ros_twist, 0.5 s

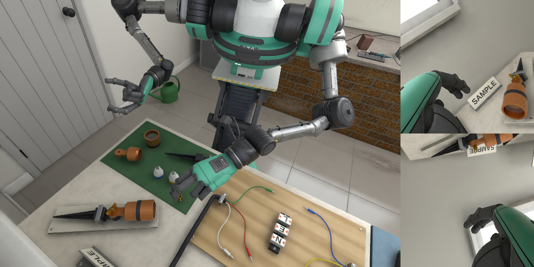R 452 -351 1100, 68 -63 38, 72 48 -49, 74, tips 15 2 125, 24 91 126, 6 91 125, -10 40 66, -22 39 60. L 609 -33 986, 30 -37 -88, -71 53 -46, 80, tips 15 1 124, 24 -94 125, 6 -94 125, -10 -41 66, -22 -39 60. Base. Camera 857 70 1481, -66 -21 -72, -33 94 3

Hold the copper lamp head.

right_twist: {linear: {x: 0.007, y: 0.010, z: -0.046}, angular: {x: 0.66, y: -0.08, z: -0.33}}
right_gripper: {position: 0.074}
right_thumb: {thumb_x: 0.000, thumb_y: 0.000, thumb_z: 0.000}
right_index: {index_x: 0.000, index_y: 0.000, index_z: 0.000}
right_middle: {middle_x: 0.000, middle_y: 0.000, middle_z: 0.000}
right_ring: {ring_x: 0.000, ring_y: 0.000, ring_z: 0.000}
right_little: {little_x: 0.000, little_y: 0.000, little_z: 0.000}
left_twist: {linear: {x: -0.014, y: -0.031, z: -0.068}, angular: {x: 0.20, y: -0.11, z: -0.25}}
left_gripper: {position: 0.080}
left_thumb: {thumb_x: 0.000, thumb_y: 0.000, thumb_z: 0.000}
left_index: {index_x: 0.000, index_y: 0.000, index_z: 0.000}
left_middle: {middle_x: 0.000, middle_y: 0.000, middle_z: 0.000}
left_ring: {ring_x: 0.000, ring_y: 0.000, ring_z: 0.000}
left_little: {little_x: 0.000, little_y: 0.000, little_z: 0.000}
cmd_vel: {linear: {x: 0.000, y: 0.000}, angular: {z: 0.000}}
